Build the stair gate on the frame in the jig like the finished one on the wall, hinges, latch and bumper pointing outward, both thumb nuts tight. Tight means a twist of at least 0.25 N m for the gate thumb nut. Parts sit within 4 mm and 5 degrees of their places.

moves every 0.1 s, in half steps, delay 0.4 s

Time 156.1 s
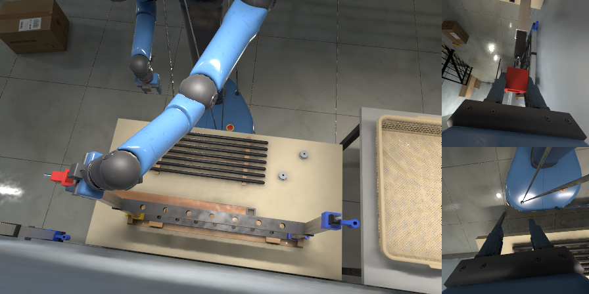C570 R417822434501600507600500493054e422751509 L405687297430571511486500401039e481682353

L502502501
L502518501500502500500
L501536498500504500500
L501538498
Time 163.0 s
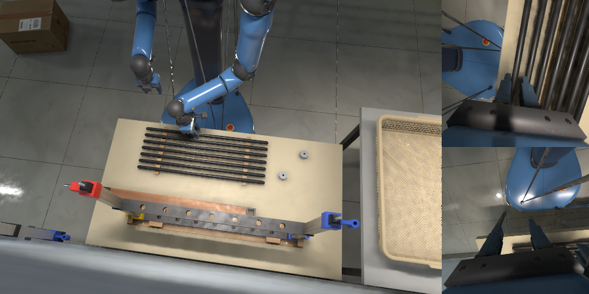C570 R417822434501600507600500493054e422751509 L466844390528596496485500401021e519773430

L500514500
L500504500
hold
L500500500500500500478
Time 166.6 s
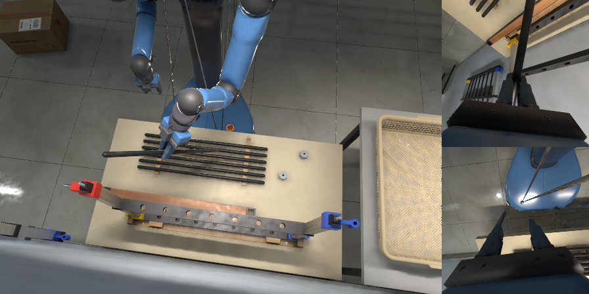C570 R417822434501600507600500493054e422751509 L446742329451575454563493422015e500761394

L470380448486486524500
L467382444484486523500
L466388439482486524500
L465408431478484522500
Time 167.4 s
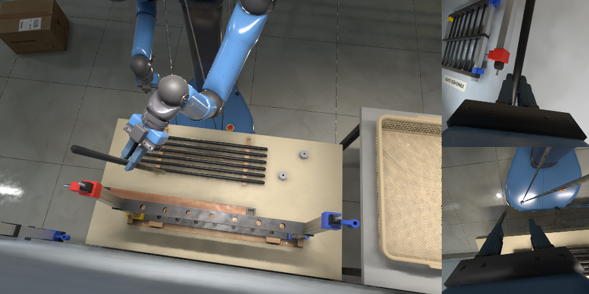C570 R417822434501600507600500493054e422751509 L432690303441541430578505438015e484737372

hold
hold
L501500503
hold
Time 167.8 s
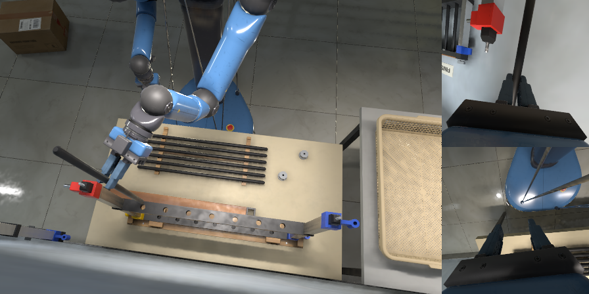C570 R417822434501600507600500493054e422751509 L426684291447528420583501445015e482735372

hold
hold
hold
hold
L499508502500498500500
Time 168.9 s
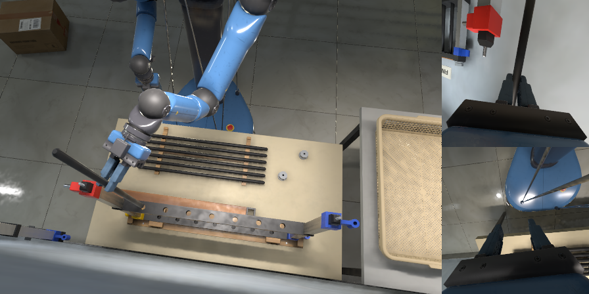C570 R417822434501600507600500493054e422751509 L425687291447528420584500445015e482738374

L500540500
L500562500
L502584501
L502598501
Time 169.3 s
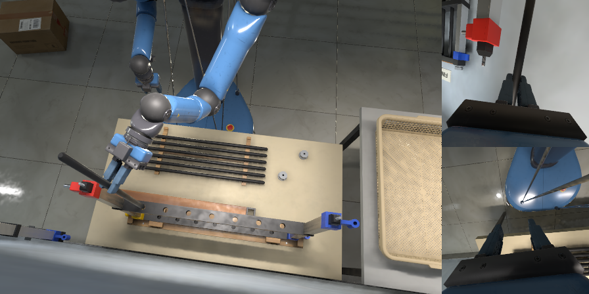C570 R417822434501600507600500493054e422751509 L425693291447528420584500445015e484742377

L502602501
L501602503
L499602502
L499602502
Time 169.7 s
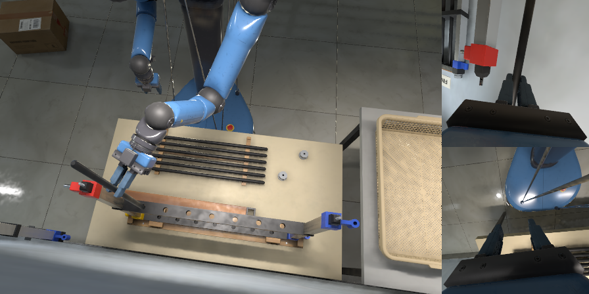C570 R417822434501600507600500493054e422751509 L425709291447527419584500445015e490751384

L502602501
L502596501
L502588501
L499566502
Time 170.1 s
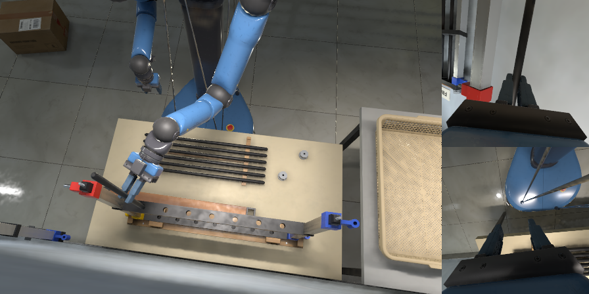C570 R417822434501600507600500493054e422751509 L425732291447527419584500445015e496760394

L499542502
L500526500
L502522501
L502522501
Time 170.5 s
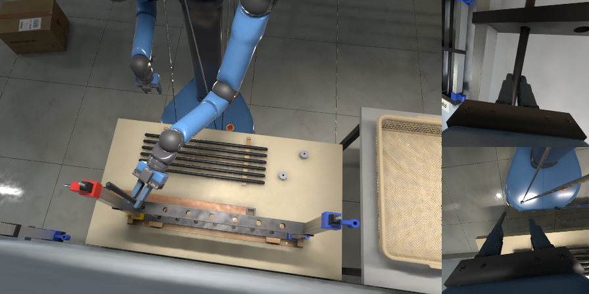C570 R417822434501600507600500493054e422751509 L425754291447527419584500445015e501764400

L502522501
L500522500
L500520500
L502510501
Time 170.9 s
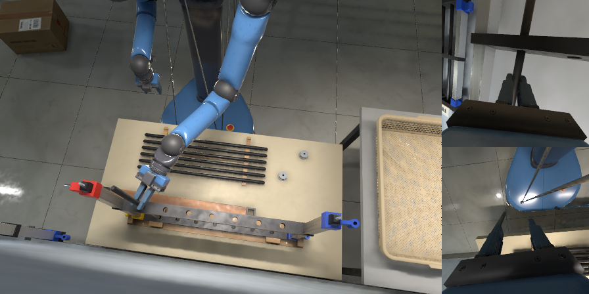C570 R417822434501600507600500493054e422751509 L425760291447528420584500445015e502764401

L501502503
hold
hold
L500498500
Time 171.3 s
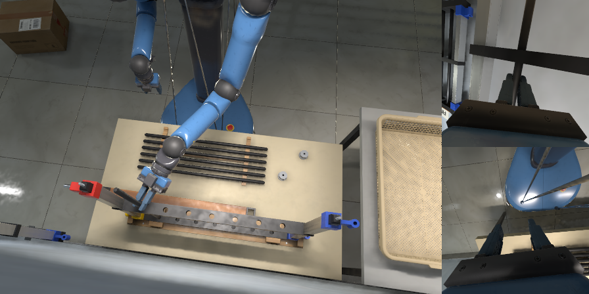C570 R417822434501600507600500493054e422751509 L425764291447528420584500445015e502765402

hold
hold
L501496498
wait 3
L500500500500500500515
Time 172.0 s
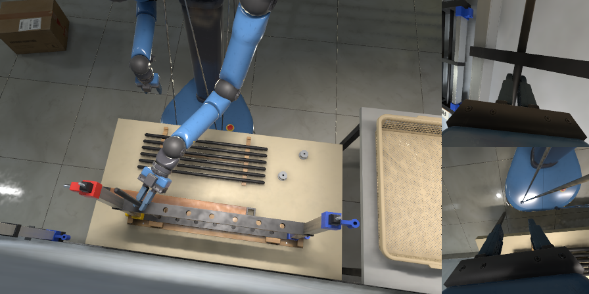C570 R417822434501600507600500493054e422751509 L425764291447528420584500445015e502765401

hold
hold
L501498503
hold
hold
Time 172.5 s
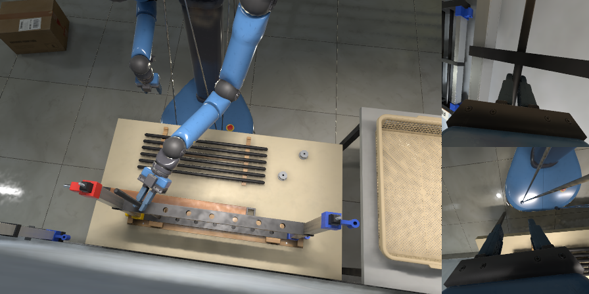C570 R417822434501600507600500493054e422751509 L426764290448528420584500445015e502765401

L508496510
L520490531
L531486547
L534488554499500497500
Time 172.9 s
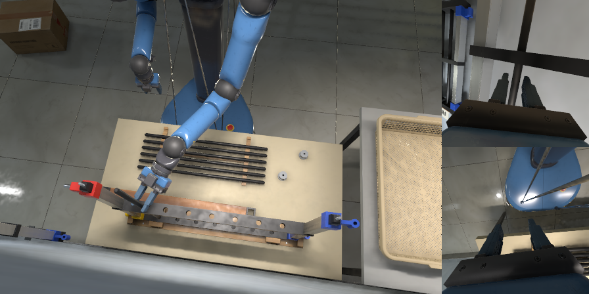C570 R417822434501600507600500493054e422751509 L426764291447528420584500445030e502765401

L530510559502504489492
L523544566510512478500
L519574573515516467500
L517590579517520461500
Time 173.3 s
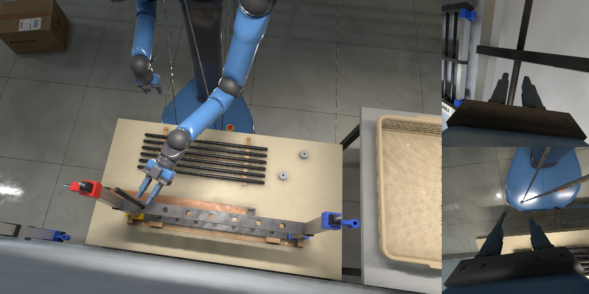C570 R417822434501600507600500493054e422751509 L431762300448528420584499445030e507769409

L521596584518526459500
L525596584518528459500
L528594584517528461500
L531592586520530460500
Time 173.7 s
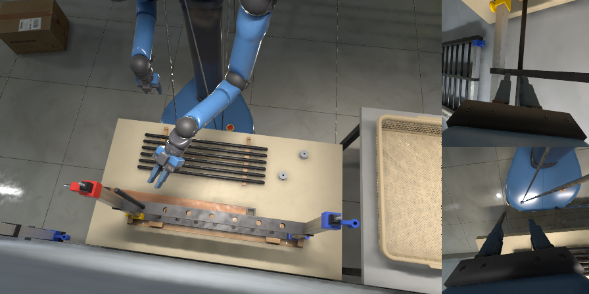C570 R417822434501600507600500493054e422751509 L436776316448548429575487436022e513772418

L535590588521530461500
L536588589520532463500
L537586588520532463500
L540586587522532464500
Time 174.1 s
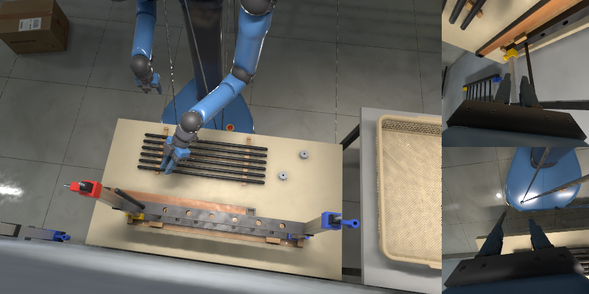C570 R417822434501600507600500493054e422751509 L443798335453572449553477418022e519773426

L543586589522532464500
L545582588522532464500
L546576586522532464500
L545568581521532466500
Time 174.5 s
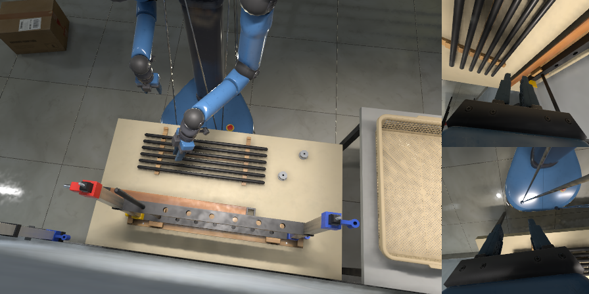C570 R417822434501600507600500493054e422751509 L451817355467590472524479405022e523773431

L539554567517526471500
L528538548513518477500
L517520528507512486500
L507506512
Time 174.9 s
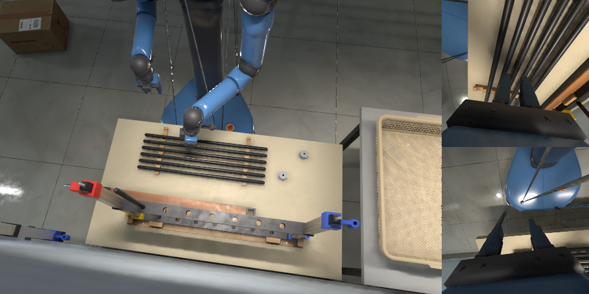C570 R417822434501600507600500493054e422751509 L461835375489599493496492400022e526773434

hold
hold
hold
L500518500
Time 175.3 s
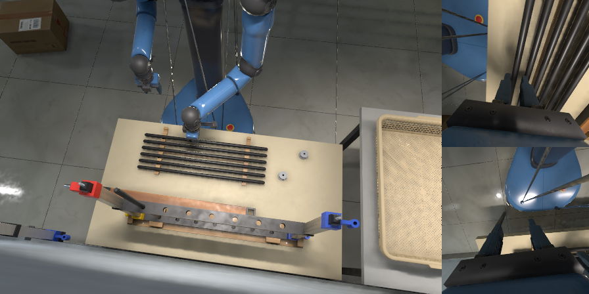C570 R417822434501600507600500493054e422751509 L466840382500600500485500401022e526773434

L500536500
L498538499
L498532499502500501500
L500528500
L500524500500500500500
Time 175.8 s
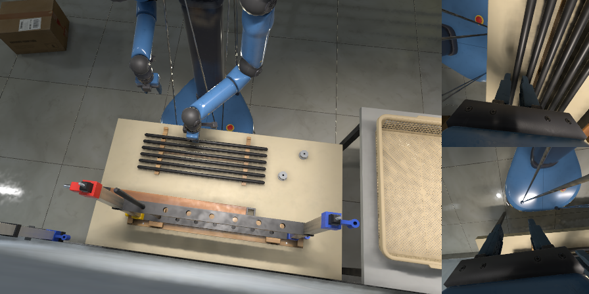C570 R417822434501600507600500493054e422751509 L466844382500600500486500401022e526773434

L500514500
hold
hold
L500500500500500500478
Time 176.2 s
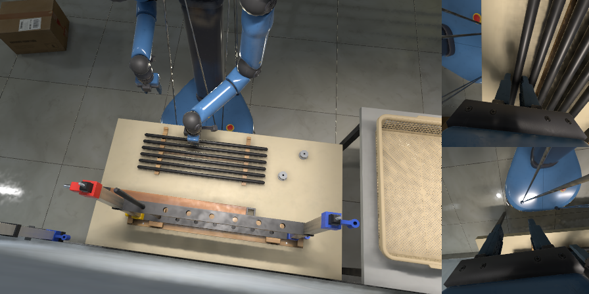C570 R417822434501600507600500493054e422751509 L465851382500600501486500401022e524773433

hold
hold
hold
hold
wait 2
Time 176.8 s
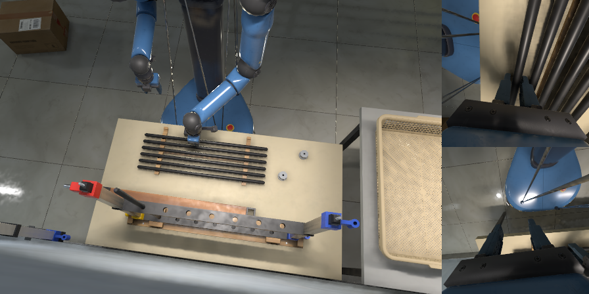C570 R417822434501600507600500493054e422751509 L465851382500600500486500401021e524773433

hold
L500472500
L500442500
L497428493497498501500
L492422483496496502500
L484414460493490507500
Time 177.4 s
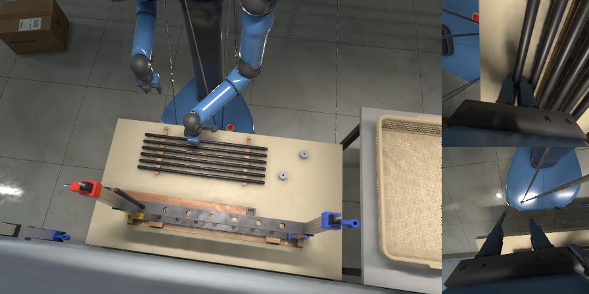C570 R417822434501600507600500493054e422751509 L466851382500600501486501401015e525774433

L474406434487484513500
L471402421480480515500
L474402417479478517500
L476400417478480519500
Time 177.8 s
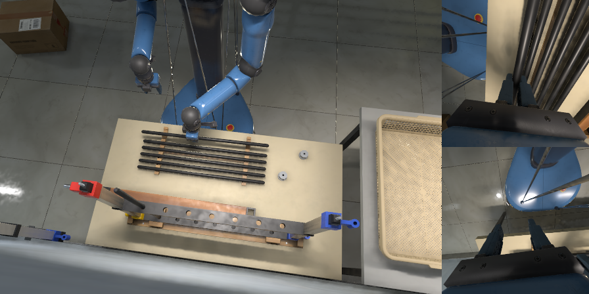C570 R417822434501600507600500493054e422751509 L464834379498600498488498401015e525774433

L481396417475480519500
L483394418475480519500
L483392421475480519500
L486390423474480521500
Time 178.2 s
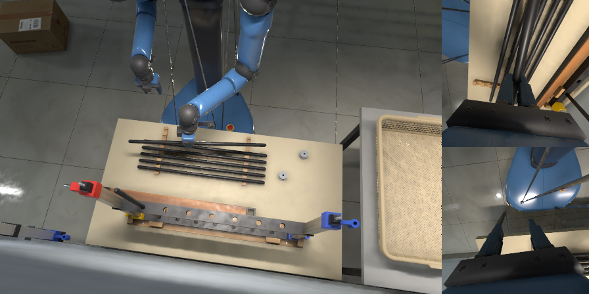C570 R417822434501600507600500493054e422751509 L458812361486597482505483402015e520773427

L489388427473480523500
L492386430473480523500
L491382434473482523500
L491382438473484523500
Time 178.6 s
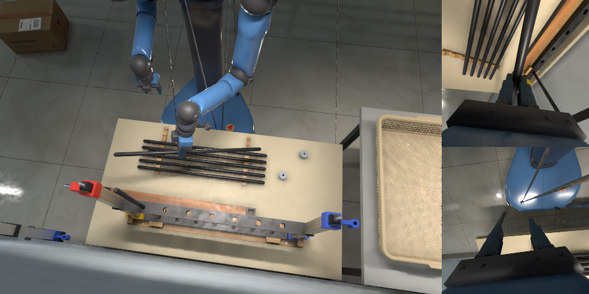C570 R417822434501600507600500493054e422751509 L455788343476589461524467409015e514772420

L491382441472484524500
L491380448472486527500
L490378454472486527500
L488380461473486525500
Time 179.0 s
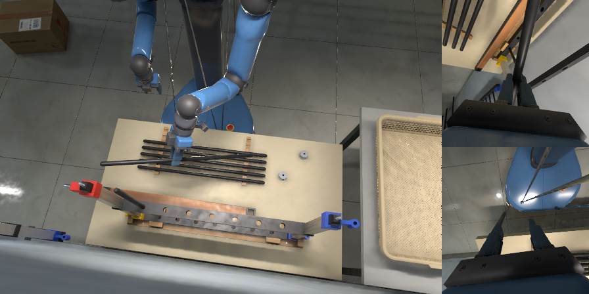C570 R417822434501600507600500493054e422751509 L452763328468574440544456422015e508769411

L485380466473488525500
L482382469474488528500
L482384473474490531500
L482388476476490532500
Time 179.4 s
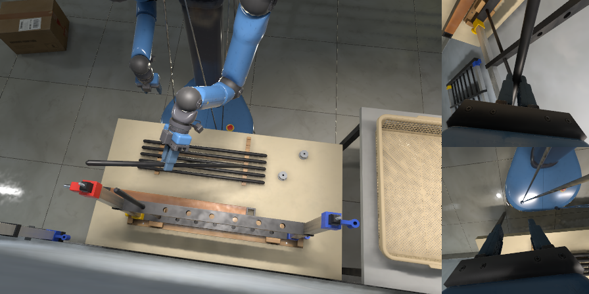C570 R417822434501600507600500493054e422751509 L450736316463552423562452438015e502765403

L481394478479490532500
L481402478482490534500
L485414476487488534500
L493430467491486535500
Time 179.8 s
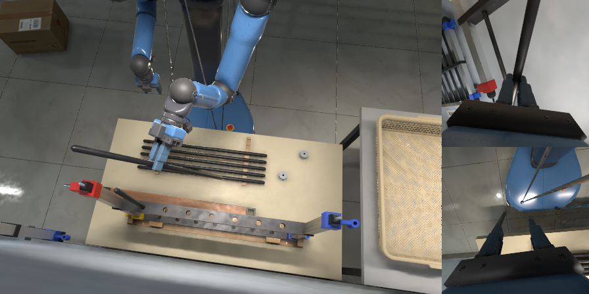C570 R417822434501600507600500493054e422751509 L446710309461527412577457453015e495760395

L502448458494482534500
L511468447499480531500
L517486439504478527500
L518502445504480519500
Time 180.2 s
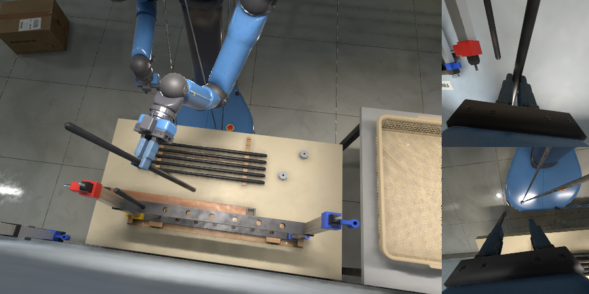C570 R417822434501600507600500493054e422751509 L443689304466506406590475465015e488754389

L513510458503484509500
L507506478
hold
L501500503500500500500
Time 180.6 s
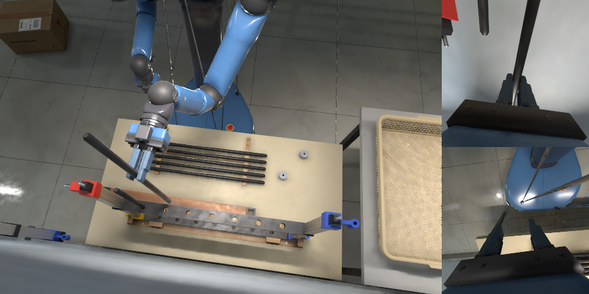C570 R417822434501600507600500493054e422751509 L446684290482500402598499482015e486749384

hold
L499502502
L497510501
L497518501499500502500
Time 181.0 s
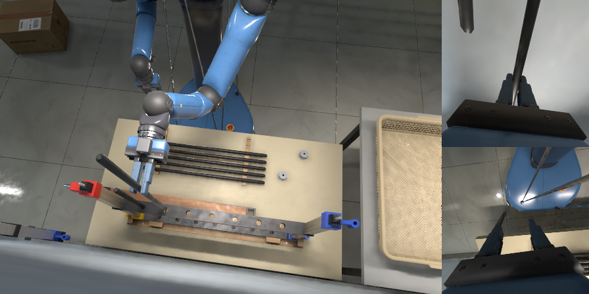C570 R417822434501600507600500493054e422751509 L447685287485500401599500485015e485748383

L499522502
L502522501
L502522501
L500522500
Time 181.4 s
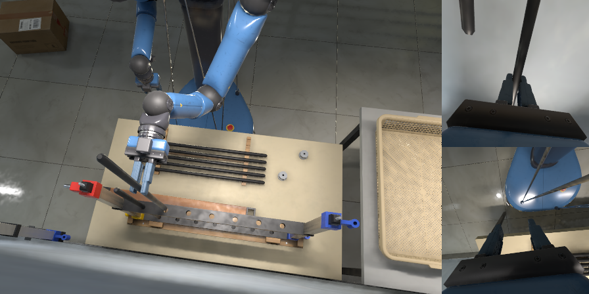C570 R417822434501600507600500493054e422751509 L446686287485500401599500485015e486749384

L500528500
L499538502
L499560502
L500584500
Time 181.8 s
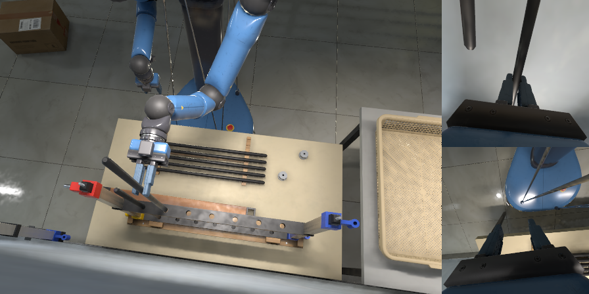C570 R417822434501600507600500493054e422751509 L446692287485500401599501485015e488752387

L502598501
L502602501
L500604500
L500604500
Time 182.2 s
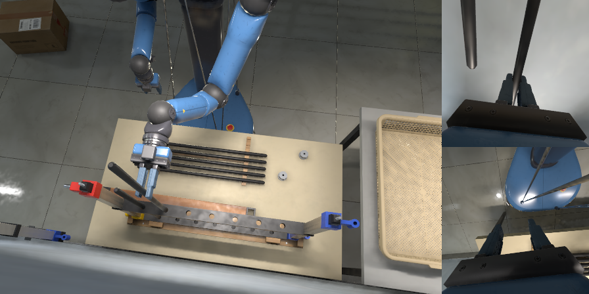C570 R417822434501600507600500493054e422751509 L446703287485499401599501485015e493758393

L500604500
L502600501
L501596503
L499588502
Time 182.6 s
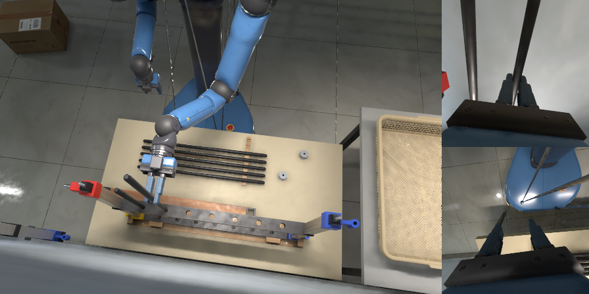C570 R417822434501600507600500493054e422751509 L446727287485499401599501485015e500764402

L499566502
L500544500
L500528500
L500522500
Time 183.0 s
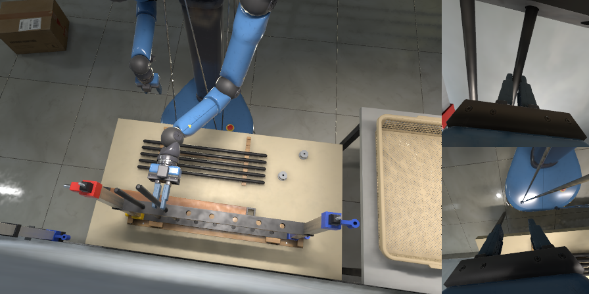C570 R417822434501600507600500493054e422751509 L446749287485499401599501485015e504767407

L500522500
L502522501
L502522501
L500520500
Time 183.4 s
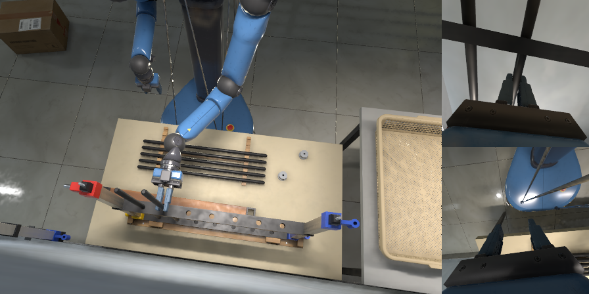C570 R417822434501600507600500493054e422751509 L446759287485500401599501485015e504767407

L499510502
L499502502
hold
hold
